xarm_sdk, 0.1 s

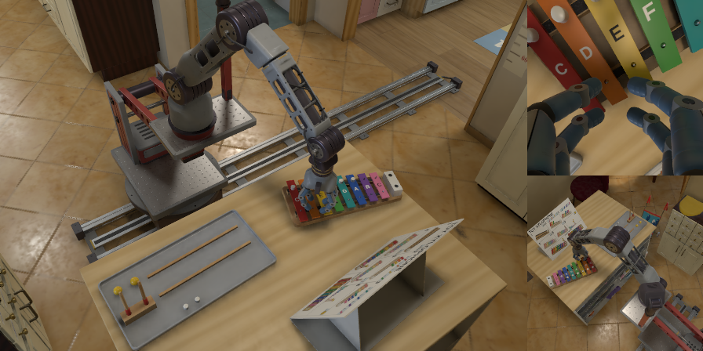R 882 115 81, 1 1 -100, 77 64 1, 25, tips 19 -20 146, 18 21 147, -18 20 146, -18 -20 147. Base. Camera 1509 -539 1204, -54 39 -75, 56 83 2
arm.set_servo_cartesian([882.0, 115.5, 81.1, 179.2, 0.0, 129.9])
arm.set_gripper_position(169)
arm.move_thumb(18.6, -20.5, 146.5)
arm.move_index(18.4, 20.5, 146.7)
arm.move_middle(-18.4, 20.5, 146.5)
arm.move_ring(-18.4, -20.2, 146.6)
base.move(0.0, 0.0, 0.0)

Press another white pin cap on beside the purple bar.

arm.set_servo_cartesian([885.0, 54.6, 81.1, 179.2, 0.0, 114.9])
arm.set_gripper_position(170)
arm.move_thumb(18.6, -21.1, 146.8)
arm.move_index(18.4, 20.6, 146.7)
arm.move_middle(-18.4, 20.6, 146.4)
arm.move_ring(-18.4, -19.4, 146.8)
